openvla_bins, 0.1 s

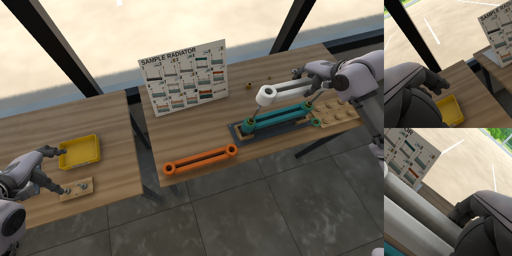R 408 -153 691, 0 43 90, -31 -86 41, 50, tips 16 13 125, 23 78 125, 5 77 126, -12 43 56, -28 40 51. L -382 123 538, 19 37 91, 30 86 -42, 96, tips 15 12 123, 26 -105 124, 5 -106 125, -16 -106 122, -40 -102 103. Base. Head -17 64. Camera 873, 0 -44 -90

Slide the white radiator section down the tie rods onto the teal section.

128 128 128 129 130 127 93 128 128 128 128 128 128 128 128 128 128 128 128 128 128 128 128 128 128 128 128 128 255 128 128 128 128 128 128 128 128 128 128 128 128 128 128 128 128 128 128 128 128
